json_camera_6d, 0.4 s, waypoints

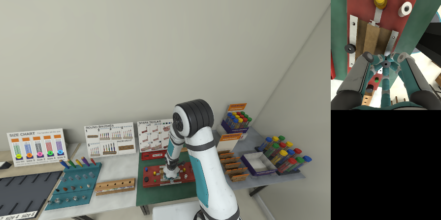R 39 482 796, 0 81 59, -49 52 -70, 19, tips 0 -17 146, 16 -5 146, 10 14 146, -11 14 147, -16 -5 146. Base. Camera 958, 0 -80 -59
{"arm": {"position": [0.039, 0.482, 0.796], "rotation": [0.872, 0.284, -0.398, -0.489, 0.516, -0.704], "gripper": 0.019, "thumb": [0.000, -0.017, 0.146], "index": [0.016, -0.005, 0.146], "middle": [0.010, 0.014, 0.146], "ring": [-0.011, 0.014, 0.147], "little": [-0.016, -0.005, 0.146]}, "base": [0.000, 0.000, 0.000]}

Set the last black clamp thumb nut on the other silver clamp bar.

{"arm": {"position": [0.039, 0.492, 0.804], "rotation": [0.867, 0.294, -0.402, -0.498, 0.511, -0.701], "gripper": 0.004, "thumb": [0.000, -0.004, 0.139], "index": [-0.001, 0.003, 0.135], "middle": [-0.001, -0.002, 0.135], "ring": [0.001, -0.002, 0.135], "little": [0.001, -0.001, 0.136]}, "base": [0.000, 0.000, -0.001]}
